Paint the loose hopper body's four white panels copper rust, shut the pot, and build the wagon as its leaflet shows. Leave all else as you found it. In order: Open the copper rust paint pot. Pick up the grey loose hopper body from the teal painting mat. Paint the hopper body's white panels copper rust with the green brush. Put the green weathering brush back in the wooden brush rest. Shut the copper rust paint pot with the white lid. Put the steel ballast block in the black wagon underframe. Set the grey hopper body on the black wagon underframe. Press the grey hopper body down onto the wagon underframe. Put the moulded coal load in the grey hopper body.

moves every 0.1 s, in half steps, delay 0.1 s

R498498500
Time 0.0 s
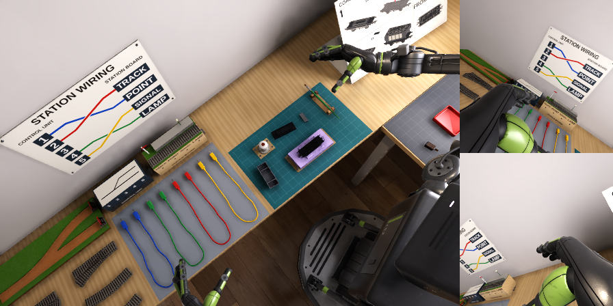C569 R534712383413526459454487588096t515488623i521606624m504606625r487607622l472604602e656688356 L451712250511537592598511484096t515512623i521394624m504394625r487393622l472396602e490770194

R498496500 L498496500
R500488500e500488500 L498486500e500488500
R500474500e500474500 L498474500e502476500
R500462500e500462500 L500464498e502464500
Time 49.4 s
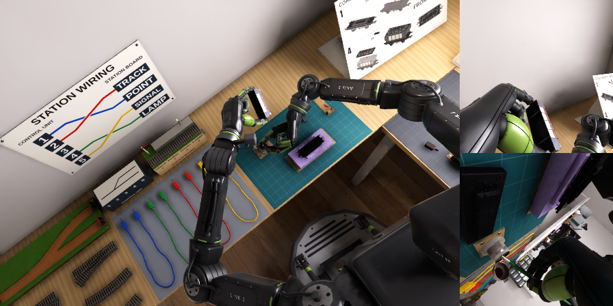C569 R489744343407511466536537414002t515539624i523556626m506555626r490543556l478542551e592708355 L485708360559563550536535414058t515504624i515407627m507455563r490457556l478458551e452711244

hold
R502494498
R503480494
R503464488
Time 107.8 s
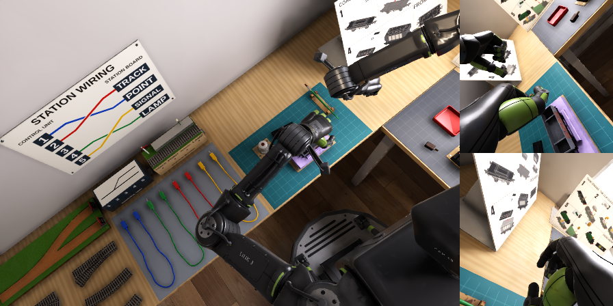C569 R561734378504600502584496554015t517526606i517568608m506543574r490540566l478539559e603650365 L525740344488598513421498439000t546425589i516427629m504442608r487436611l473425603e460704272

Lt487516497l505507474
Lt495503496i500505499m500500494r500500494l504499492
L500500498500500498500t498502499i500502500l502499497
L496506498499502488500t498501499m500500497l501500499
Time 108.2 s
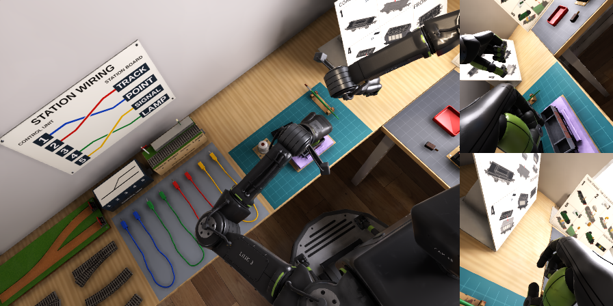C569 R561734378504600502584496554015t517526606i517568608m506543574r490540566l478539559e603650365 L525740344488598513421498439000t523454582i517451625m506457577r490460569l477461561e460704272

L492512499500502478500t499501499
L490518499500502474500
L490518501503502472500i500501500
L490518499503504472500
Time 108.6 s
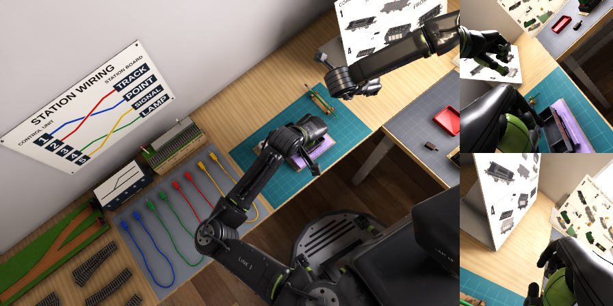C569 R561734378504600502584496554015t517526606i517568608m506543574r490540566l478539559e603650365 L525742344501599513421509440000t521456581i517452624m506456574r490460566l478461560e459707267

L492514499502502476500i500501500
L496508500501502486500
L500502500501500494500
L500498498
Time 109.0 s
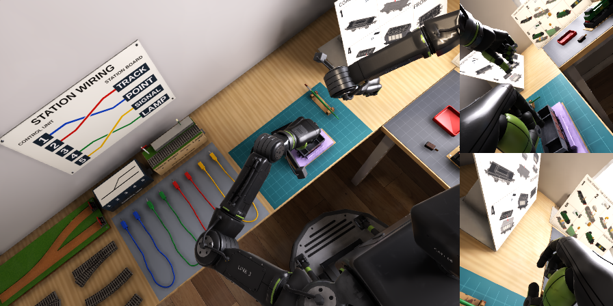C569 R561734378504600502584496554015t517526606i517568608m506543574r490540566l478539559e603650365 L524745345518597514422523441000t521456580i517452624m506457574r490460566l478461560e458711261

hold
L500502498
L500518498
L500530496
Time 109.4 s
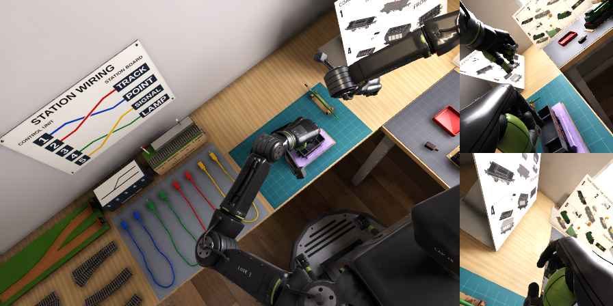C569 R561734378504600502584496554015t517526606i517568608m506543574r490540566l478539559e603650365 L524746345519597514423523441000t521456580i517452624m506457574r490460566l478461560e458711261

L500526496
L500518498
L502514498
L500516498
